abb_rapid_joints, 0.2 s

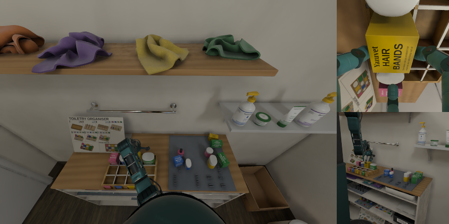R joints -42 19 89 -22 -81 -115, 433 310 120, -6 28 -96, -93 32 15, 70, tips 0 -43 154, 34 20 154, -42 24 152. Torso joints 765. Base. Head 8 44. Camera 112 11 884, 71 10 -69, 14 -99 0
MoveAbsJ [-41.9,18.7,88.6,-21.9,-81.3,-114.7], vmax, fine, tool0;
g_MoveTo 70.4;
Set_thumb [0.0,-42.6,153.5];
Set_index [33.9,19.5,154.2];
Set_middle [-42.3,24.4,152.3];
Set_torso [765.2];
Set_base [0.0,0.0,0.0];
Set_head [8.0,43.9];

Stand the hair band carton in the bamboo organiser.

MoveAbsJ [-41.9,18.2,86.6,-22.2,-78.9,-113.7], vmax, fine, tool0;
g_MoveTo 55.5;
Set_thumb [0.0,-37.1,152.8];
Set_index [26.3,15.8,152.8];
Set_middle [-42.2,23.9,152.2];
